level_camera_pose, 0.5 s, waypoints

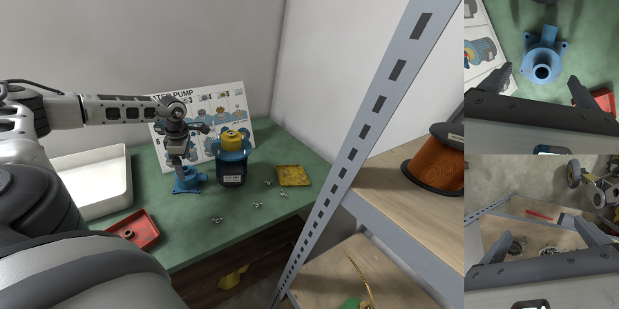R 338 472 -394, 0 100 0, -78 0 63, 110. L -164 427 469, 0 100 0, 2 0 -100, 100. Base. Head 39 39. Camera 518, 0 63 78, 100 0 0
R584618151500600500422500563110 L459607367500600500502500400100 B500500500 E500500

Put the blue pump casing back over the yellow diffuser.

L459621367500600500502500400100
